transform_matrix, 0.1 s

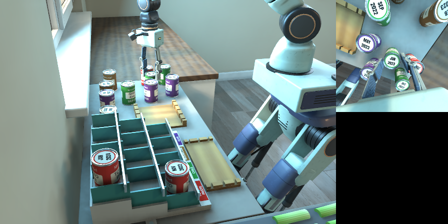R 444 -322 866, 0 1 -100, 64 -77 -1, 58. Base. Camera 635 792 1299, -20 -85 -48, -97 23 0
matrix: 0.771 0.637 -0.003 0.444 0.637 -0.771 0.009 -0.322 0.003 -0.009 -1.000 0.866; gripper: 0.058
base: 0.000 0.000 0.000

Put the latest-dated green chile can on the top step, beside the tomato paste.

gripper: 0.040
